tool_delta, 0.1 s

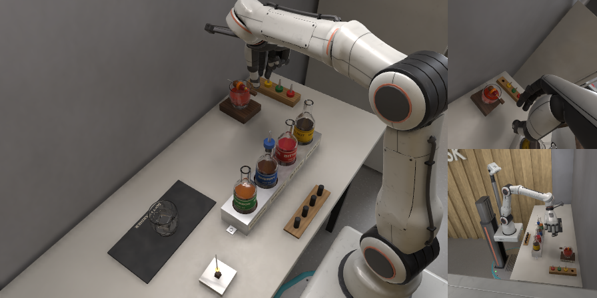R 91 675 896, 3 100 -2, 44 0 90, 34, tips 21 39 177, 33 94 178, 9 94 178, -14 57 94, -30 56 85. Base. Camera 916, -2 74 67, 100 3 0

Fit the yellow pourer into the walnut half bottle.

R513552515498501500500t500500500m500500500r500500499l500500499
